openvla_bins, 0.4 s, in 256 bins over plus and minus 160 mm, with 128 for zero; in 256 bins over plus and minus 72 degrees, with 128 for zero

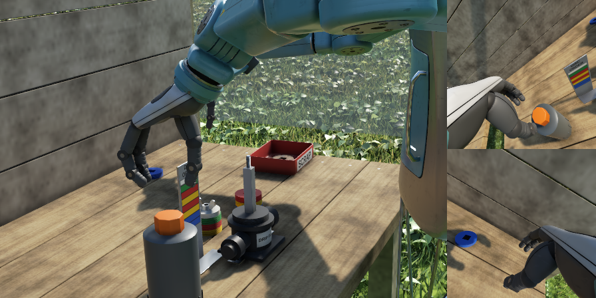R -72 -72 1621, -10 99 12, -83 -15 54, 69, tips 15 5 124, 22 88 126, 4 90 126. L -79 37 857, 5 96 29, 96 4 -29, 52, tips 15 -13 124, 21 -80 126, 4 -80 125. Base. Camera 509, -5 -95 -30

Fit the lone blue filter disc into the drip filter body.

128 128 128 128 128 128 183 128 128 128 128 128 128 128 128 128 128 128 128 128 128 128 138 128 128 128 128 128 128 128 128 128 130 127 142
